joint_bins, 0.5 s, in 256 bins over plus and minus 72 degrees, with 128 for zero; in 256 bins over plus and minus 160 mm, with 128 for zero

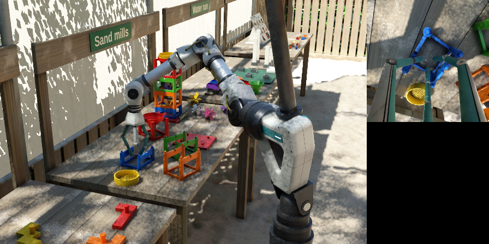R joints 28 122 -54 93 -54 56 24, 363 -653 48, 1 0 -100, -62 79 0, 31, tips 0 -22 199, 19 11 199, -19 11 199. Torso joints 173. Base. Camera 1066 1162 903, -43 -83 -34, -89 46 0

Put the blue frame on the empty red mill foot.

137 144 126 138 134 136 129 45 128 128 128 128 128 128 128 128 128 128 128 128 128
